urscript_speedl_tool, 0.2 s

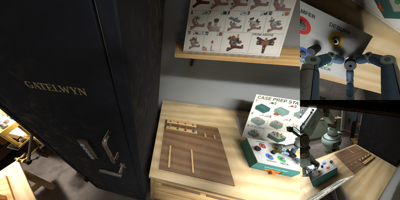R 752 616 262, 0 100 0, 94 0 -33, 29, tips 0 -23 132, 20 11 132, -20 11 133. Base. Camera 1567, 0 65 76, 100 0 0

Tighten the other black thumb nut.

speedl(in_tool([0.000, 0.000, 0.000, 0.00, 0.01, -2.08]), a=5)
rq_move(203)
set_thumb([0.000, 0.000, 0.000])
set_index([0.000, 0.000, 0.000])
set_middle([0.000, 0.000, 0.000])
set_base([0.000, 0.000, 0.00])
